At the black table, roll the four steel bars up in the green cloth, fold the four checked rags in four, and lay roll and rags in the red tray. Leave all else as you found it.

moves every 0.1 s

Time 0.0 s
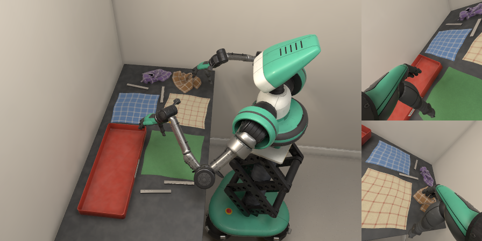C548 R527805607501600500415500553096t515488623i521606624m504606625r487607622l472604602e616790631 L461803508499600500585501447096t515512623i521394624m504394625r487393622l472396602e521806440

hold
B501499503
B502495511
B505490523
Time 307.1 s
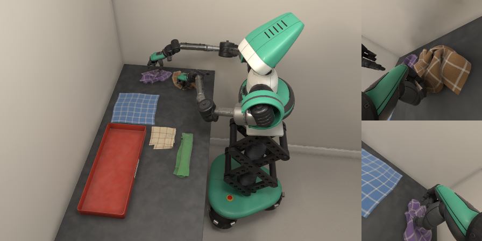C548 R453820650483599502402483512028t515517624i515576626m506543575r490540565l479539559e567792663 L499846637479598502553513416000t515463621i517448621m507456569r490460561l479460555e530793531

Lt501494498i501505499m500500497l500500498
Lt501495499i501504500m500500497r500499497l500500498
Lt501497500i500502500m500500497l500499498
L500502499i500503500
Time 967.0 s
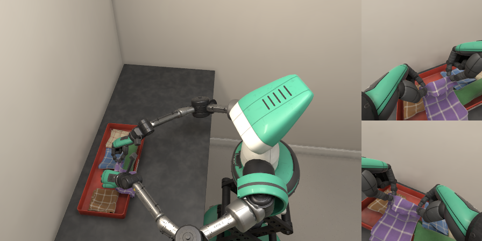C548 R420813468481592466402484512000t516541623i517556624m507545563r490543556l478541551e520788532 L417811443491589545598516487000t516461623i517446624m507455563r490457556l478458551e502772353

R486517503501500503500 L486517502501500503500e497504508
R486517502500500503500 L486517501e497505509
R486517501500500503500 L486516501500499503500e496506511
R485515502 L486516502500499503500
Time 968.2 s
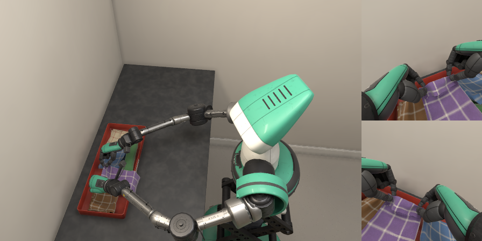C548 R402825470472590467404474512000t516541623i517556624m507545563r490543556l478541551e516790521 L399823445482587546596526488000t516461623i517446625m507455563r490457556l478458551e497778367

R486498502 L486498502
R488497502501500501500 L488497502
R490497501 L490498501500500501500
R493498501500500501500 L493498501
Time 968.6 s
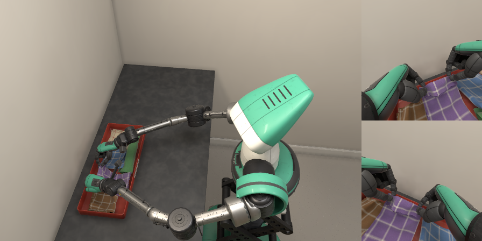C548 R397824471471590468404473511000t516541623i517556624m507545563r490543556l478541551e514788517 L394823446481587546596527488000t516461623i517446625m507455563r490457556l478458551e496778372

R495498500 L495498500
R498499500500501501500
L499499500
hold
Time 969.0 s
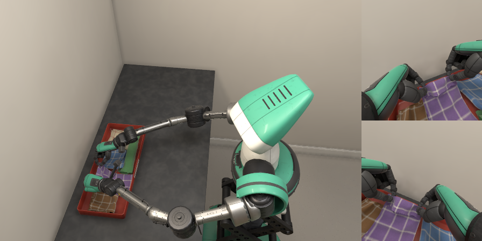C548 R396824471470590468405472512000t516541623i517556624m507545563r490543556l478541551e513788515 L393822446481587546595527488000t516461623i517446625m507455563r490457556l478458551e496778373

hold
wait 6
R499499500 L499499500500500501500
R497499500500499501500 L497499500
R494498500500499502500 L494498500500500502500
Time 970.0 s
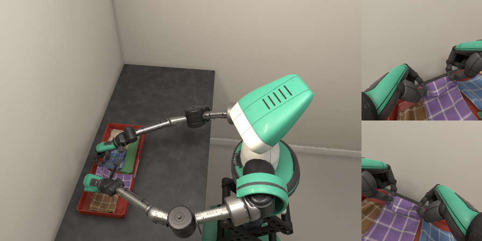C548 R395823471469590468405472512000t516541623i517556624m507545563r490543556l478541551e513788515 L393822446480586546595528488000t516461623i517446625m507455563r490457556l478458551e496778374

R492498501501500503500 L492498500501500503500
R491497500501500504500 L491498500501500504500
R491497500501500504500 L491498501500500504500
R493498500500500503500 L493498500500500503500
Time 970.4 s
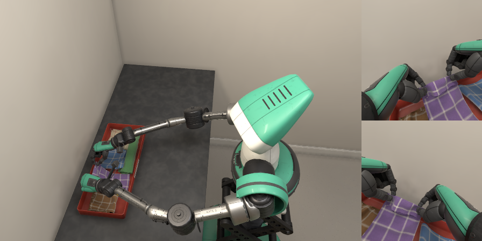C548 R392823471465588469406467511000t516541623i517556624m507545563r490543556l478541551e512786512 L389821446476585547594533488000t516461623i517446625m507455563r490457556l478458551e495778377

R495498500500501502500 L495498501
L498499500500500501500
R499499500500500501500 L500499500500500501500
hold
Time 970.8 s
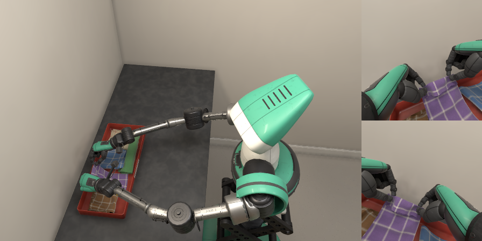C548 R391822471464588468407466512000t516541623i517556624m507545563r490543556l478541551e511786511 L388821446475584547593534488000t516461623i517446625m507455563r490457556l478458551e495778378

hold
hold
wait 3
R502500500 L501500500
R504500500500500499500 L504501500500500499500
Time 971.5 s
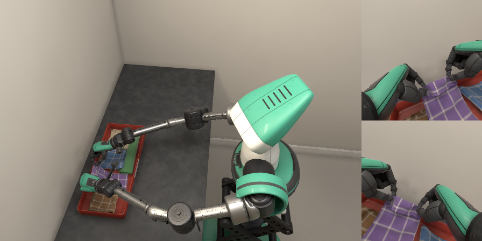C548 R391823471464588468407466511000t516541623i517556624m507545563r490543556l478541551e511786511 L388821446475585547593534488000t516461623i517446625m507455563r490457556l478458551e495778378

R508502500500500497500 L508502500500499497500
R511503500500499496500 L511503499500499496500e500496489
R513504500499499495500e504501513 L514503500499499495500
R515505500499499494500 L516504499499499495500
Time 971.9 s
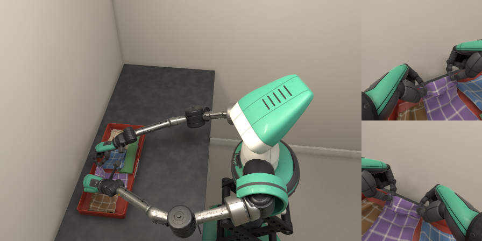C548 R395824471469589468405471511000t516541623i517556624m507545563r490543556l478541551e513788514 L393823446479586546595529489000t516461623i517446625m507455563r490457556l478458551e496777374

R516504500499498494500 L518504501499499494500
R517506499499498493500 L519506499500499493500
R517505499499498492500 L519505499500499492500
R518505499500498492500 L519504499499499492500
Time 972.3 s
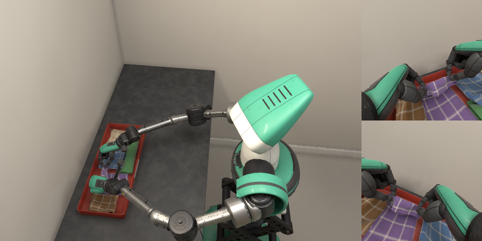C548 R402826471479592466402481509000t516541623i517556624m507545563r490543556l478541551e514788519 L400825446486588546598520491000t516461623i517446625m507455563r490457556l478458551e497777369

R518505499500498492500 L519504499499499492500
R518506500499499492500 L519505499499499492500
R517506499499499492500 L518506499499498492500
R516507499500499493500 L518507499499499493500
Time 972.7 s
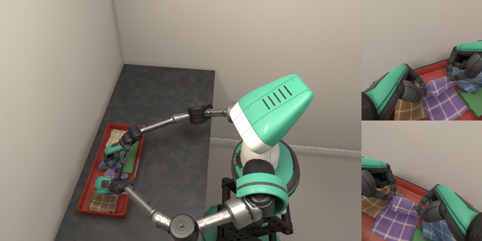C548 R410829470489593465401491508000t516541623i517556624m507545563r490543556l478541551e516789522 L408827445495590544599509493000t516461623i517446625m507455563r490457556l478458551e498777365

R515507499500498493500 L517507499500499493500
R515508499499498493500 L516508499500499493500
R515508499499499494500 L516508500500499493500
R515508499500499494500 L516509499499499494500e501498495
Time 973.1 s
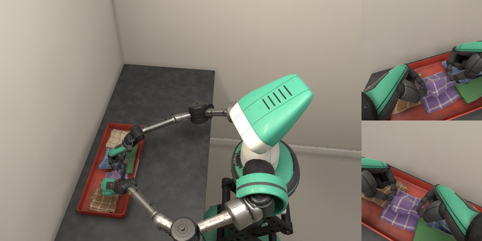C548 R416832470497593464400499506000t516541623i517556624m507545563r490543556l478541551e517791524 L415831445502590544600500495000t516461623i517446625m507455563r490457556l478458551e499778363

R515509500500499494500t500510496 L516509499499499494500
R514508499500498493500 L515508499500499494500
R513508499499499494500 L515508500500499494500
R511506500500499495500i501489496 L512506499500499495500
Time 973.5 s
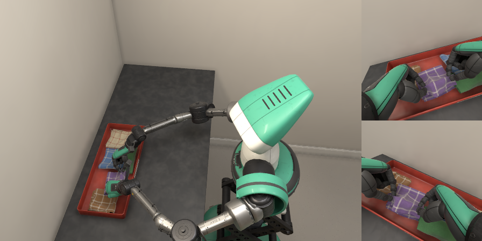C548 R422835470505593464400508504000t516541623i517556624m507545563r490543556l478541551e519792526 L421834445508590544600492496000t516461623i517446624m507455563r490457556l478458551e499778361

R508505500500499496500 L509504499500500496500
R505502500 L506503499
R503501499
hold
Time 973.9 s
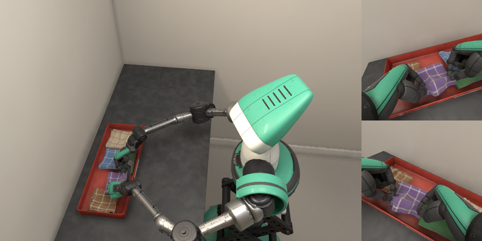C548 R424837470508593464401510503000t516541623i516556624m507545563r490543556l478541551e519792526 L423835444511589544599490496000t516461623i517446624m507455563r490457556l478458551e500778360

hold
hold
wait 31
R500502500 L500501500
R499504501 L500504500
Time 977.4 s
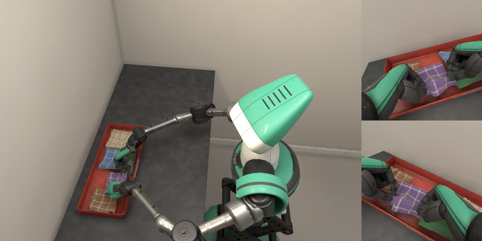C548 R424837470508593464401510503000t516541623i516556624m507545563r490543556l478541551e519793526 L423836444511589544599490496000t516461623i517446624m507455563r490457556l478458551e500778360

R499508501 L499508500
R498510500 L498510500
R498510500500500501500 L497510501500500502500
R497509500500500503500 L497509501500500505500
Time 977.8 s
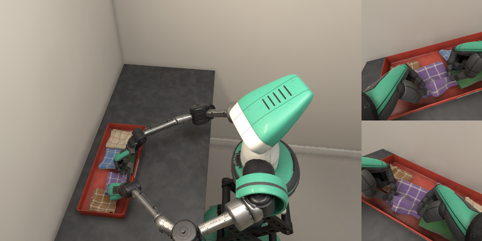C548 R423841470508593464401510503000t516541623i516556624m507545563r490543556l478541551e519794525 L422839445510589544600491496000t516461623i517446624m507455563r490457556l478458551e500780361

R497507501500500505500 L498508501500499508500
R497507501500500506500e504503504 L498506500500499509500
R497507501500501507500e504503505 L498505500500500510500
R497507500500501507500 L498506500501500509500
